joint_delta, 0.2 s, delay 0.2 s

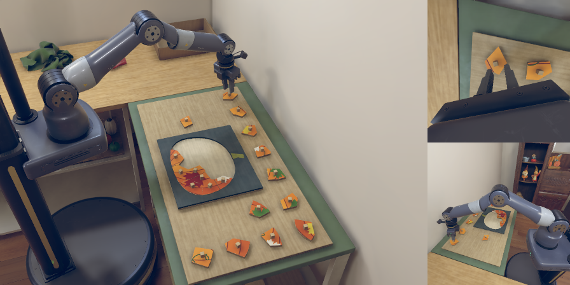R joints 3 72 39 3 62 -17, 732 -29 870, 14 3 -99, 22 -97 0, 27. Torso joints 540. Base. Camera -106 -1264 1915, 39 63 -67, 85 -53 0

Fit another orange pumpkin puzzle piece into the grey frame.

R491530461498506518500 B500500500
